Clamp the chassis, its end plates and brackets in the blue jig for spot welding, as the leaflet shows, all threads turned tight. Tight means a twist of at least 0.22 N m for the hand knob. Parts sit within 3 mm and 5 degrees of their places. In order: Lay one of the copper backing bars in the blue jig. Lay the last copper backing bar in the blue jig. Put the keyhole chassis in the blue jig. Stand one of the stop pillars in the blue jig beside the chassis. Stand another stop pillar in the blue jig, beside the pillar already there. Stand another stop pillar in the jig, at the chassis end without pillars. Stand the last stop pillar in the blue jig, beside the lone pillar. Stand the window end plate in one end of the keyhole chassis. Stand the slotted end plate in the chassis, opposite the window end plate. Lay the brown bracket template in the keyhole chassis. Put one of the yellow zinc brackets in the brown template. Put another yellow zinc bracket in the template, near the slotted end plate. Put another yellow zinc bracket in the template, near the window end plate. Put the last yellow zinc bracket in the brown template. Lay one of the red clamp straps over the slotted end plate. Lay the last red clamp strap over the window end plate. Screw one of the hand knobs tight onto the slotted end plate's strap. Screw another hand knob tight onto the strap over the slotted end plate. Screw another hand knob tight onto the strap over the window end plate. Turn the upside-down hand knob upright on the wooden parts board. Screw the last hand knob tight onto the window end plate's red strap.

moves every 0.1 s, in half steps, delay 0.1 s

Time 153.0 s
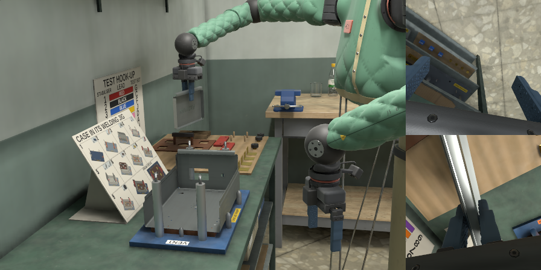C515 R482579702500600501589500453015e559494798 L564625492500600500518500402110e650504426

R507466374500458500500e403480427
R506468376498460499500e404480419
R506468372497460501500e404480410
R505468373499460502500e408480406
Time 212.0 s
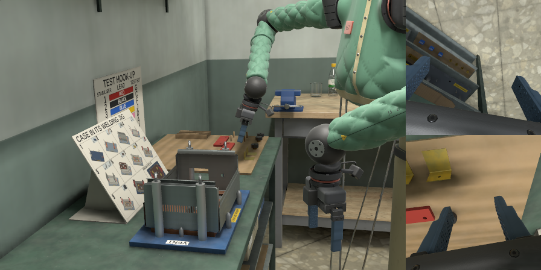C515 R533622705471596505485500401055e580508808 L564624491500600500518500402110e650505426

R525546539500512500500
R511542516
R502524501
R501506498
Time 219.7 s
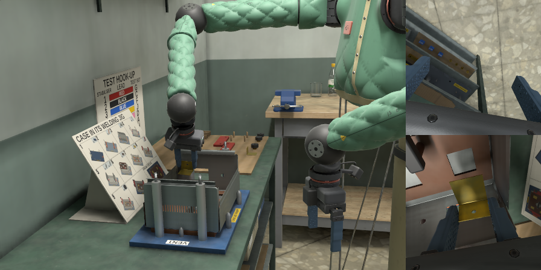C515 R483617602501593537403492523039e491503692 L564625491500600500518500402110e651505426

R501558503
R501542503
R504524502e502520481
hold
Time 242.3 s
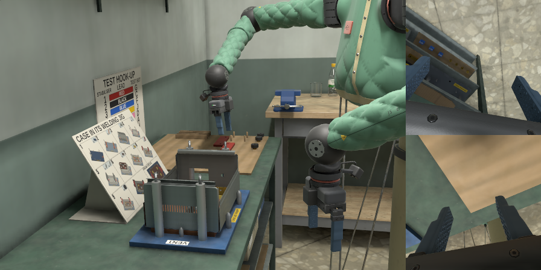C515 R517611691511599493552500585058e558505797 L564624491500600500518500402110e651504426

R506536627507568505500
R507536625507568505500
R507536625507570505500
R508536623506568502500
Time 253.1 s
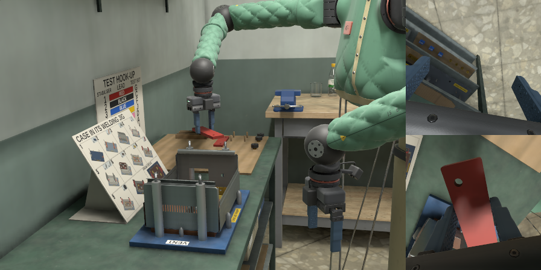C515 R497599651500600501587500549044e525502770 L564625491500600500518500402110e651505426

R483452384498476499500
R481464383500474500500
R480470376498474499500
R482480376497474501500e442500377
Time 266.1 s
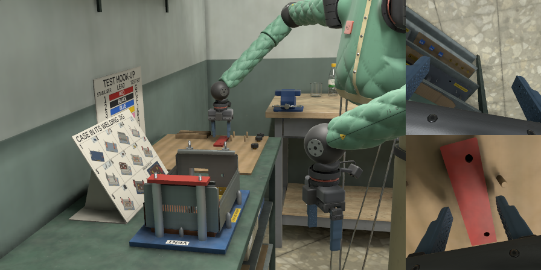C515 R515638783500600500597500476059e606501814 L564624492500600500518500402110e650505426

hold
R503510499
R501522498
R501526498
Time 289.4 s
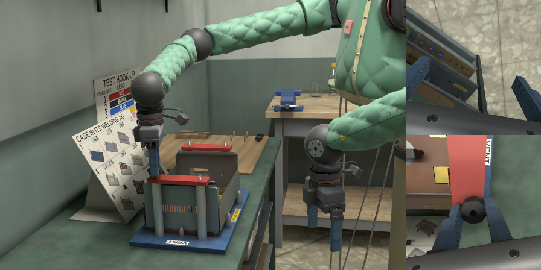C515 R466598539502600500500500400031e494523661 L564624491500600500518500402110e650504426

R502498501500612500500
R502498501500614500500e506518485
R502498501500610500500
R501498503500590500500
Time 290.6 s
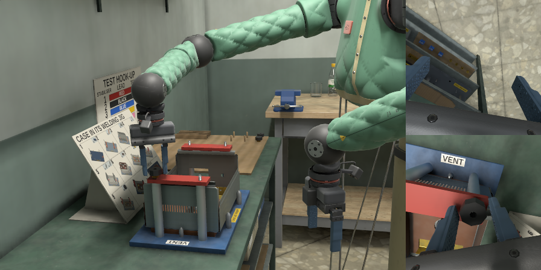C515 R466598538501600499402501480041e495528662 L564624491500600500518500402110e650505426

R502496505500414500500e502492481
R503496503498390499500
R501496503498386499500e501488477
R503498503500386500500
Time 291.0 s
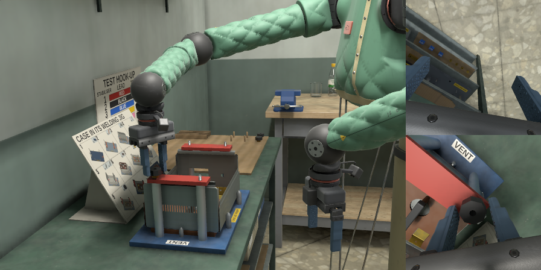C515 R466598538502600499431501428041e495526662 L564624491500600500518500402110e651505426

R503496503499388502500
R503496503500386500500e503492477
R501496503500388500500
R501496503500386500500e503490477
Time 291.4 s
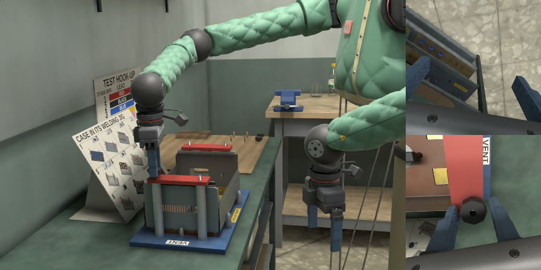C515 R466598538502600500506500400041e495523661 L564624491500600500518500402110e650504426

R503498503500388500500
R501494503500386500500e503492477
R503496503500388500500
R501496503500388500500e503494477
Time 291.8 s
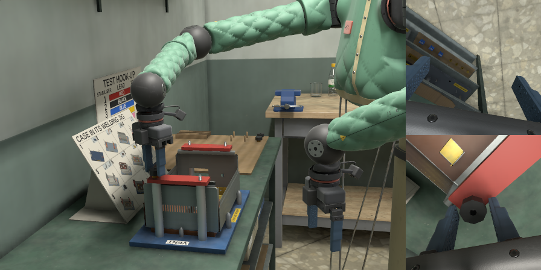C515 R465598539501600502577500436041e494520660 L564624491500600500518500402110e651505426

R503498503500388500500
R501496503500388500500e503496477
R503498503500386500500
R501496503500388500500e503496482
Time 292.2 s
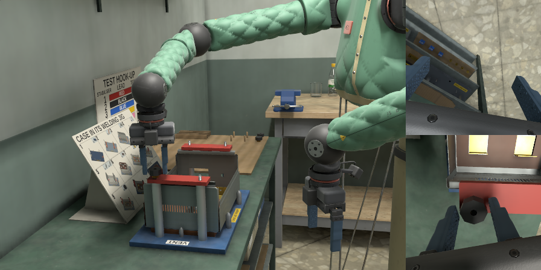C515 R465598539500600502599500512041e494518660 L564624491500600500518500402110e651505426

R501496503500388500500
R502494501500390500500e503496482
R502496501500388500500
R501496503500386500500e504498486
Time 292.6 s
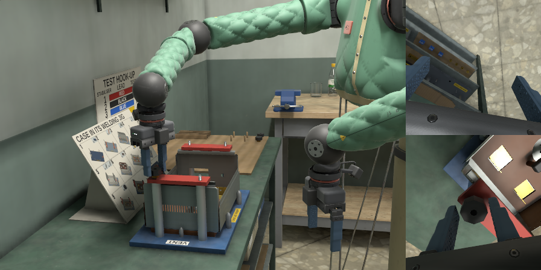C515 R465598538499600501560500580041e494516660 L564624491500600500518500402110e651505426

R503498503500386500500
R503496503498388499500e503502488
R502498501498388499500
R501496503500388500500e503502482
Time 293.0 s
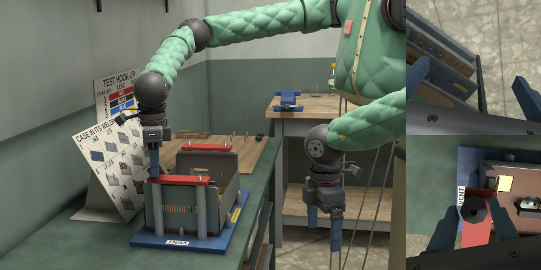C515 R465598538499600500482500598041e493514660 L564624491500600500518500402110e650504426

R503496503500394500500
R501496503499412502500
R501498503498434499500e503504482
R501496503500466500500
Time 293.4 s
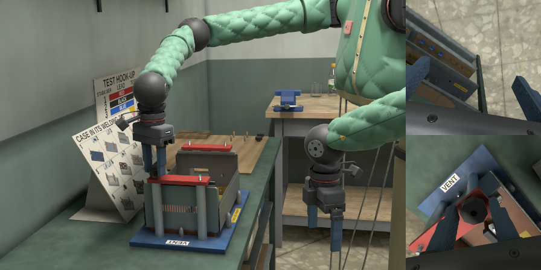C515 R465598538499600499423500563041e493514661 L564624491500600500518500402110e651505426

R501494503500488500500
hold
R503498503500500500460
hold
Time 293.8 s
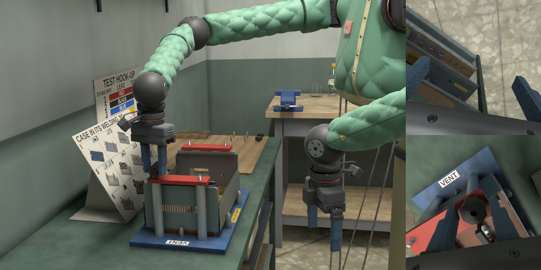C515 R465598538499600499417500555041e493512660 L564624491500600500518500402110e651505426

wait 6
R502496505
hold
hold
R502496505500546500500
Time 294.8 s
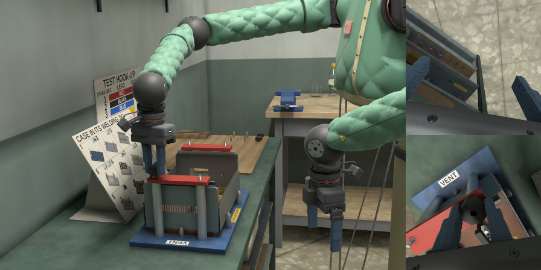C515 R465598538499600499417500555031e493513661 L564624491500600500518500402110e651505426

R502496505500590500500
R502496505499610502500e505514483
R502496505499612502500
R502496505500612500500e505512478
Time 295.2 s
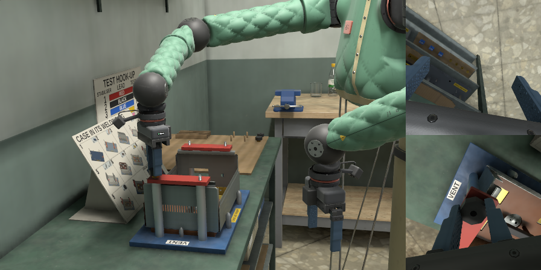C515 R465598538498600499464500593031e493514661 L564624491500600500518500402110e651504426

R502496505500610500500
R502496505500614500500e505512478
R503496503500614500500
R503496503500614500500
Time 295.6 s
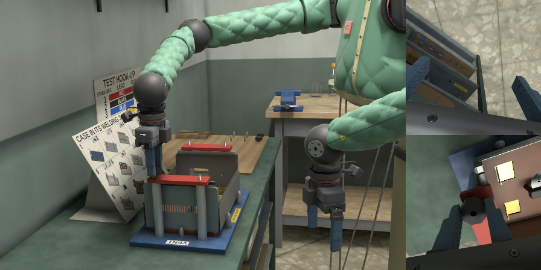C515 R465598539499600501542500591031e493515661 L564624491500600500518500402110e651505426

R503496503500612500500e507518479
R503496503500610500500
R503496503500610500500e506516481
R503496503500610500500
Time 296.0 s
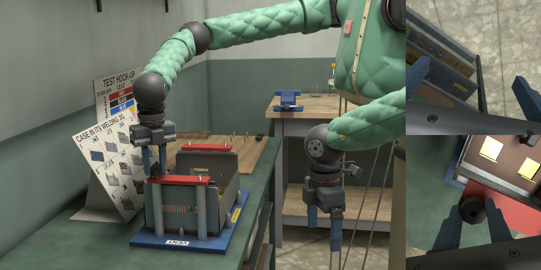C515 R466598539499600501595500532031e494517660 L564624491500600500518500402110e650504426

R503496503502612501500e507516479
R503496503500614500500
R503496503500612500500e505514478
R501496503500610500500
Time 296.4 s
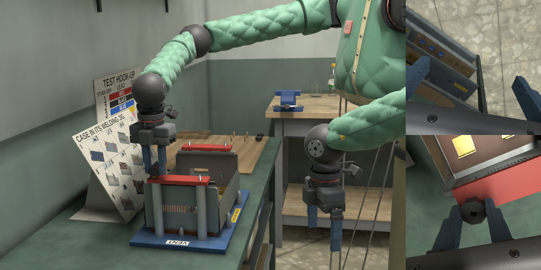C515 R466598539501600501588500453031e494519661 L564624491500600500518500402110e650504426

R501496503500610500500
R501496503500612500500e506520481
R501496503500614500500
R501496503500612500500e505514483
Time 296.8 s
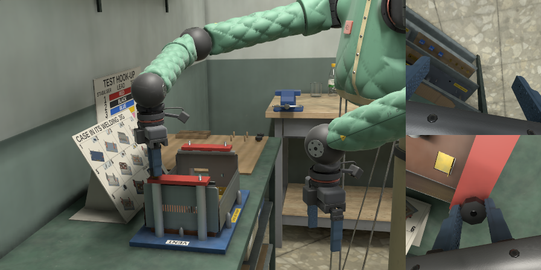C515 R466598539502600500528500404031e494522661 L564624491500600500518500402110e651505426

R500496504500610500500
R500496504500612500500e506516487
R500496504500612500500
R500496504500612500500e506518485
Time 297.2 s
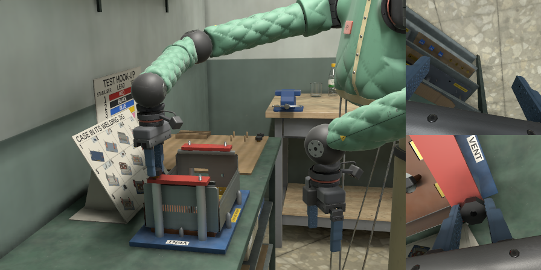C515 R466598538501600499450500413031e495524662 L564624491500600500518500402110e651505426

R500496504500610500500
R500496504500590500500
R500496504500564500500e506512481
R502496505500540500500
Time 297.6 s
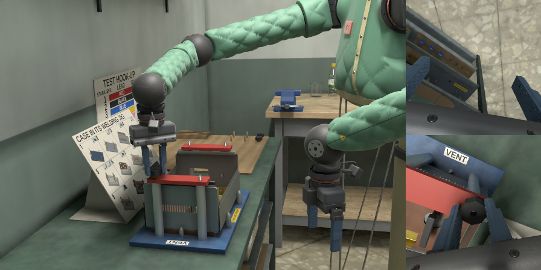C515 R466598538500600498406500467031e495527663 L564624491500600500518500402110e651505426

R502496505500522500510
R502496505500510500500
hold
hold
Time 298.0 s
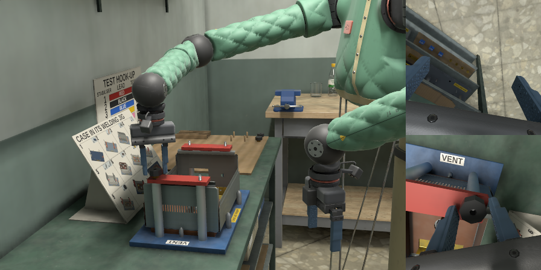C515 R466598539500600498402500481041e495528663 L564624491500600500518500402110e650504426

R502496501500492500500
R502496501500454500500
R502496501500414500500e501490477
R503496503500392500500
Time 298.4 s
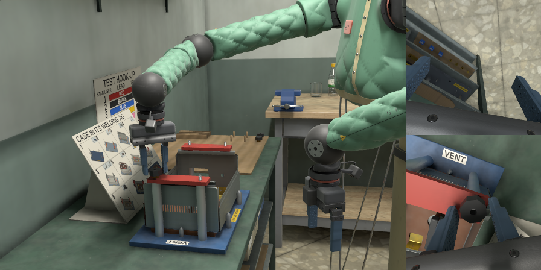C515 R466598539501600499408500461041e495527663 L564624491500600500518500402110e650504426

R503496503500388500500e501490477
R502498505500386500500
R500496504500386500500e502492475
R502496505500386500500
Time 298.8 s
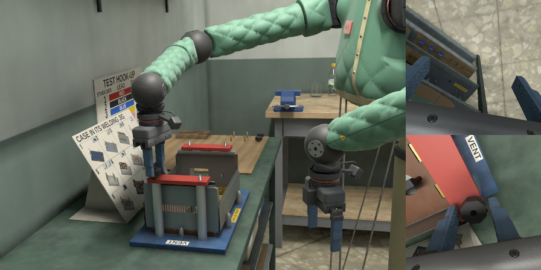C515 R466598539501600500465500407041e495524662 L564624491500600500518500402110e651505426

R503496503500386500500e502490475
R503498503501388498500
R501496503500388500500e503492477
R503496503500388500500
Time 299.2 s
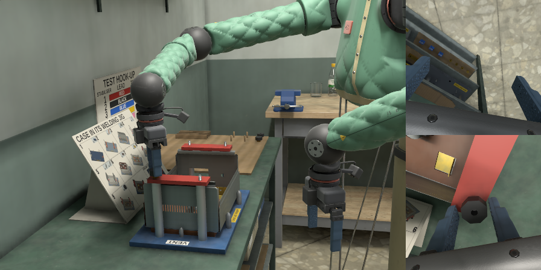C515 R466598539502600501544500410041e494521661 L564624491500600500518500402110e651504426

R501494503500386500500e503492477
R501496503500390500500
R501496503500388500500e503496477
R503498503500386500500
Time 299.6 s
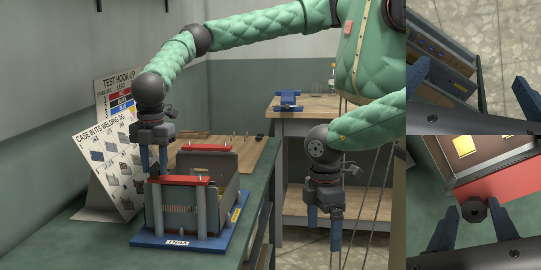C515 R465598539500600502596500471041e494519660 L564624491500600500518500402110e650504426

R503496503500388500500e502496479
R501496503500388500500
R502496501500388500500e503494482
R502496501500390500500
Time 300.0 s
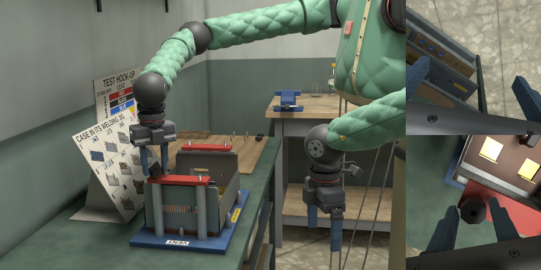C515 R465598539499600502586500550041e494517660 L564624491500600500518500402110e651505426

R501496503500390500500
R503498503500388500500e504502486
R501498503498388499500
R501496503498386499500e503500484
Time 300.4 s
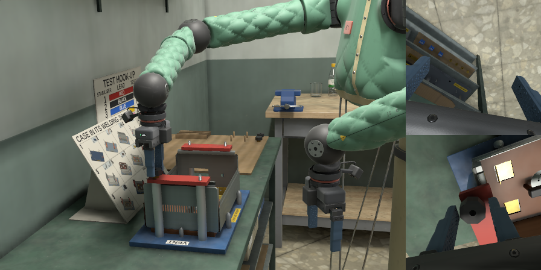C515 R466598539498600501523500597041e493515660 L564624491500600500518500402110e651505426

R503498503500388500500
R502494501499386502500e503498484
R502496501500392500500
R501496503500412500500
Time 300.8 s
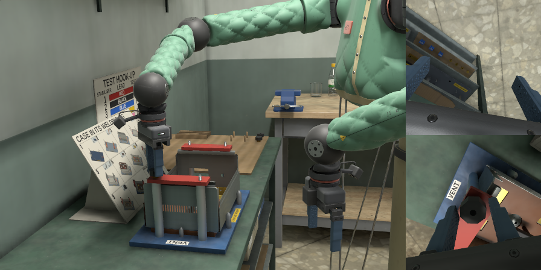C515 R465598539498600499446500584041e493513661 L564624491500600500518500402110e651505426

R503496503500434500500
R502496505498464499500
hold
hold
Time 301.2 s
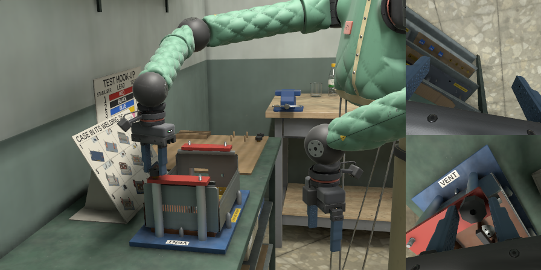C515 R466598539500600498417501556041e493514661 L564624491500600500518500402110e651505426

R502496501499502502460
hold
R504496502500500500500
R501496503
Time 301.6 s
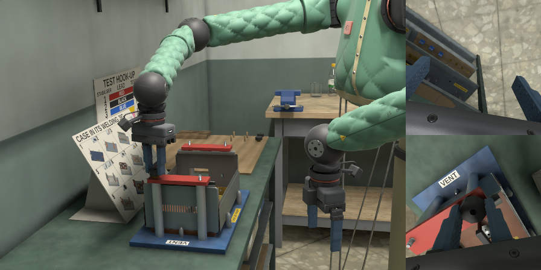C515 R466598539499600498417500556031e493514661 L564624491500600500518500402110e651505426

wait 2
R501496503500544500500e504500480
R501496503500590500500
R500496504500608500500
R500496504500612500500e505514478
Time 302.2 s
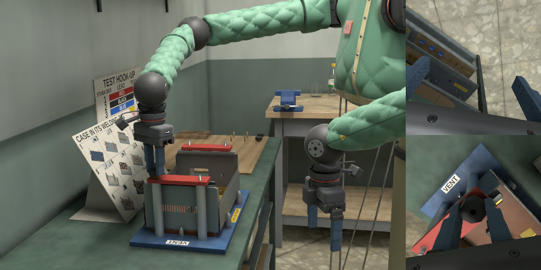C515 R466598539499600498438500578031e493513661 L564624491500600500518500402110e651505426

R500496504500612500500
R500496504500612500500e505512474
R500496504500612500500
R500496504500610500500e506516476
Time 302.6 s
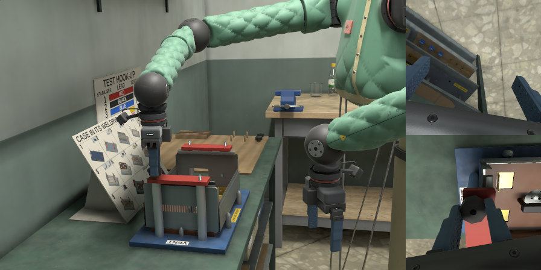C515 R466598539498600500514500599031e493514661 L564624491500600500518500402110e650504426

R500496504500612500500
R502496505500612500500e506514481
R502496505500610500500
R502496505501612498500e507518479
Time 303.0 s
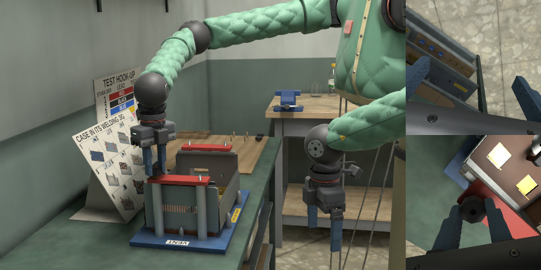C515 R466598539498600501581501559031e493516660 L564624491500600500518500402110e650504426

R502496505501612498500
R502496505500612500500e506516481
R502496505500610500500
R502496505500612500500e506518481
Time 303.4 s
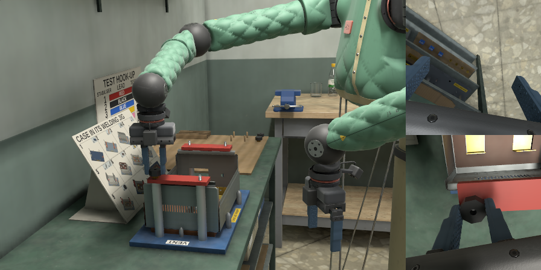C515 R466598539500600502599501483031e494518660 L564624491500600500518500402110e650504426

R502496505500610500500
R502496505500610500500e506518485
R502496505500612500500
R503496503498612499500e506516487
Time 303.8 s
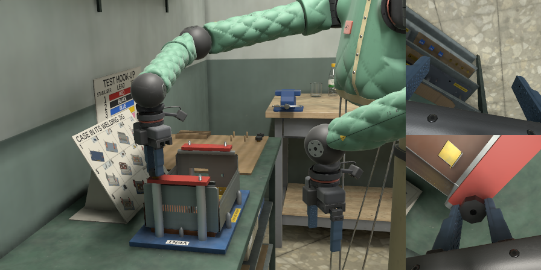C515 R466598539501600502555501417031e494521661 L564624491500600500518500402110e651505426

R503496503498610499500
R503496503500610500500
R503496503500612500500e507522488
R503496503500610500500
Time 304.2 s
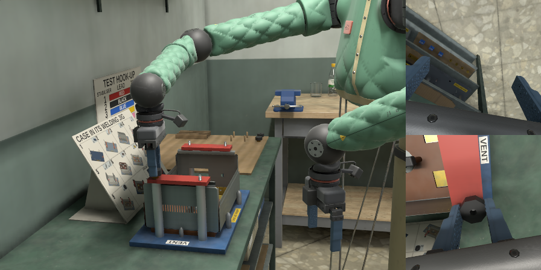C515 R466599539502600500477501403031e495524661 L564624491500600500518500402110e651505426

R503496503500612500500e507516490
R503496503499610502500
R503496503499588502500e506514487
R503496503500566500500
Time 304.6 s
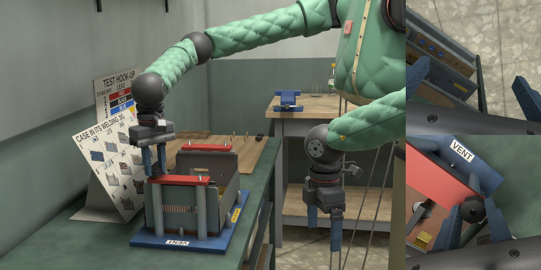C515 R466599539501600499415501448031e495526663 L564624491500600500518500402110e651504426

R503496503500540500500
R503496503499522502510
hold
R503496503500502500500
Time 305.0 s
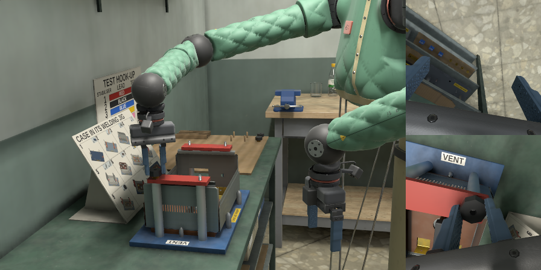C515 R466599539501600498402500480031e495528663 L564624491500600500518500402110e651505426

hold
R501498503500492500500
R502498501499454502500e502494479
R502498501499414502500
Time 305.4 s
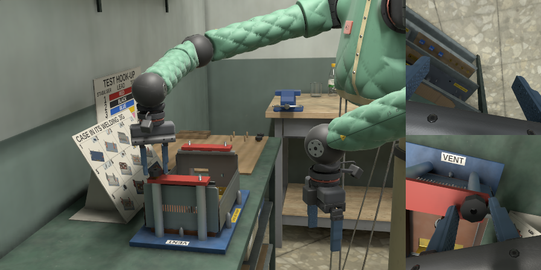C515 R466599539501600498402501479041e495528663 L564624491500600500518500402110e651505426

R501494503500392500500e501488477
R503498503501388498500
R503496503500386500500e502490479
R503496503500388500500
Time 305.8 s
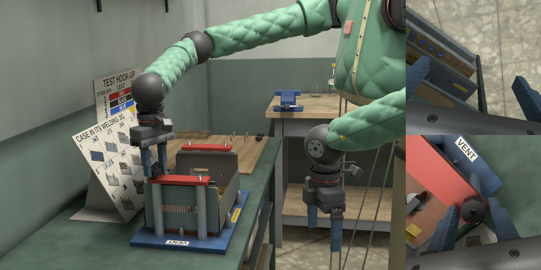C515 R466599539502600499439500421041e495525662 L564624491500600500518500402110e650505426

R500494504500388500500e502490475
R503498503500386500500
R503496503500388500500e503494477
R503496503500388500500
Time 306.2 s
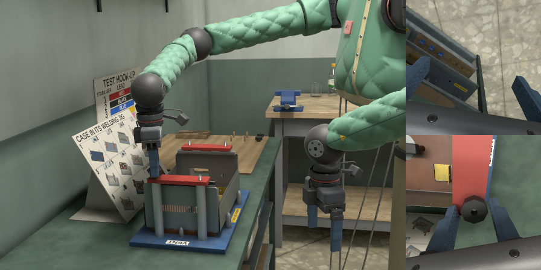C515 R466599539502600501516500401041e494522661 L564624491500600500518500402110e651505426

R501496503500386500500e503492477
R501498503500390500500
R501494503500388500500e503494477
R503496503500390500500
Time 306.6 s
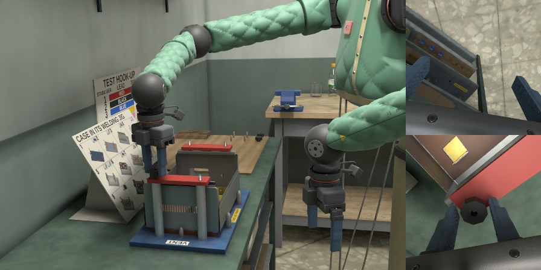C515 R466599539501600502583500445041e494519660 L564624491500600500518500402110e651505426

R501496503500386500500e503496477
R501498503500388500500
R501496503500388500500e503496482
R503496503500386500500
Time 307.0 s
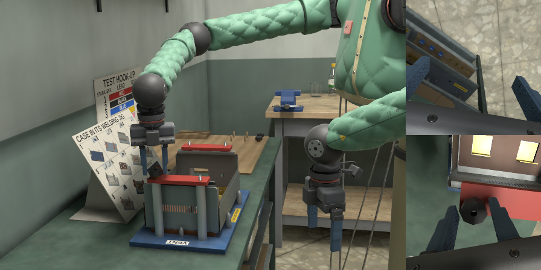C515 R465599539499600502598500521041e494517660 L564624491500600500518500402110e651505426

R501496503500388500500e502496479
R501498503500390500500
R501496503500388500500e504500486
R504496502498388499500
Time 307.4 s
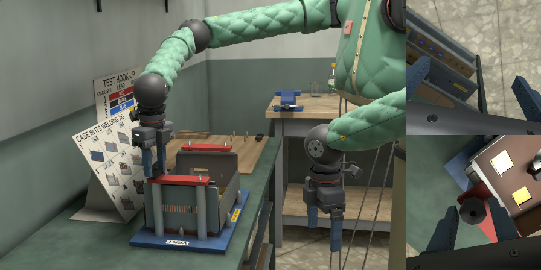C515 R465599539498600501551500586041e493515660 L564624491500600500518500402110e651505426

R502496501498388499500e503500484
R501498503500388500500
R501496503499386502500
R503496503500390500500e503504482
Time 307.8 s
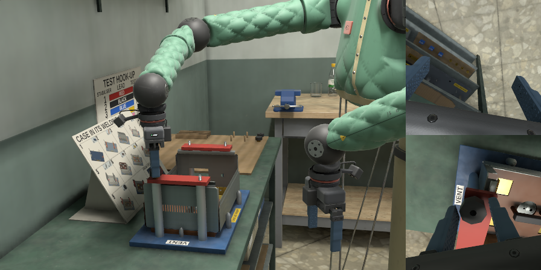C515 R465599539499600500473500596041e493514661 L564624491500600500518500402110e651505426

R503496503500412500500
R501494503500436500500
R501498503500464500500
hold
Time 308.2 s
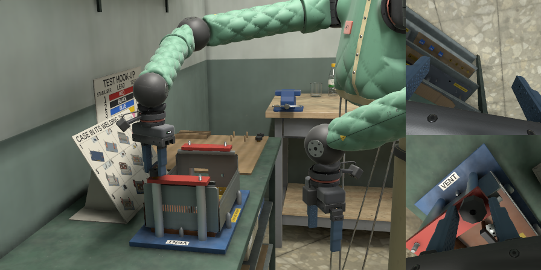C515 R466599539499600499420500560041e493513661 L564624491500600500518500402110e651505426

hold
R503496503498502499460
hold
hold
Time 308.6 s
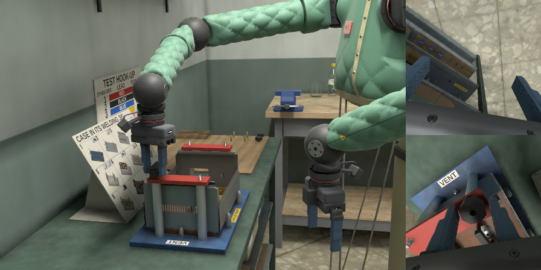C515 R465599539499600499417500555041e493513661 L564624491500600500518500402110e651505426

hold
hold
hold
R501496503500542500500e504504480
R501496503500586500500
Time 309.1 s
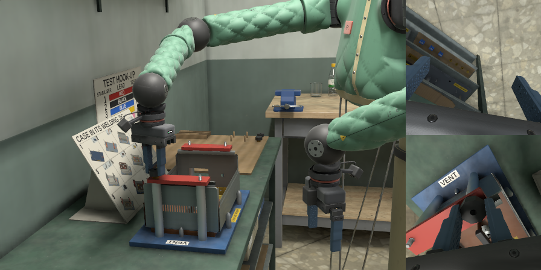C515 R466599539500600498418501558031e493514661 L564624491500600500518500402110e651505426

R500496504502604501500
R500496504502606501500e506514476
R500496504502606501500
R500496504502606501500e506508476
